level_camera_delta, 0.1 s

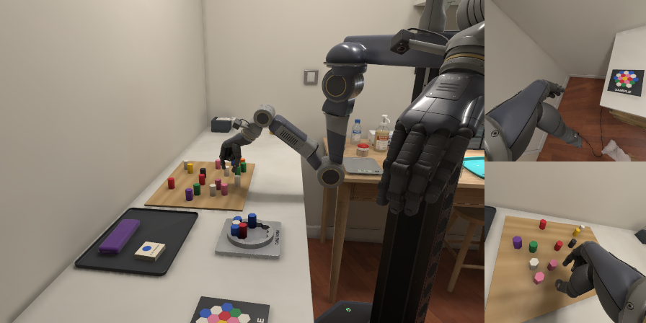R -52 425 1101, -14 98 -16, -75 0 66, 19, tips 15 23 124, 16 71 126, 6 43 74, -10 40 66, -21 39 60. L 214 169 373, 0 100 0, 79 0 62, 96, tips 15 12 123, 21 -106 124, 4 -106 125, -13 -107 122, -28 -104 102. Base. Camera 522, 0 34 94, 100 1 0

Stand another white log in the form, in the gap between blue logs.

R496500544498518503499t500500500i500500500m500500500r500500499l500500500 L500500500500500500500 B500500500
